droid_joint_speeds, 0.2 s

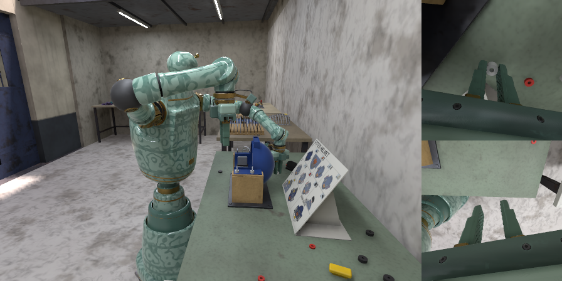R joints 136 62 -111 100 -114 124 -37, 457 -360 1130, 0 0 -100, 50 -87 0, 27. L joints 91 29 -109 70 114 -78 19, 573 211 819, 0 -1 -100, 71 71 0, 16. Torso joints 307. Base. Camera 689 -1061 1327, -36 90 -26, 93 37 -2

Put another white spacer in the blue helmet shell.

[-0.01, 0.00, 0.00, 0.00, 0.00, 0.00, 0.01, 0.76, 0.51, 0.16, -0.05, 0.38, 0.38, -0.37, 0.25, 1.00, 0.001, 0.000, 0.000, 0.00]
